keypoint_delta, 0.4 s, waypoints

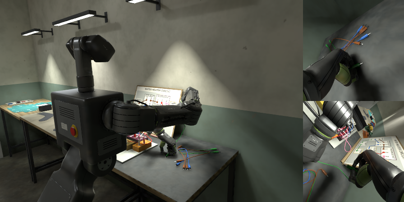R 153 402 1231, 14 96 22, -84 0 54, 3, tips 17 32 106, 19 54 108, 7 45 63, -10 43 56, -22 41 51. L 78 566 1096, -4 100 1, -94 -5 35, 3, tips 17 -33 107, 18 -58 108, 6 -43 74, -10 -40 66, -22 -39 60. Base. Camera 564, -1 21 98, 100 4 0

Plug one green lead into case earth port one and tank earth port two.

R500500500496500502504500498t500502499i501494497m500500500r500500499l500501500 L500500500504500498496500502t501497498i501505498m500500498r500500498l501499498 B500500500
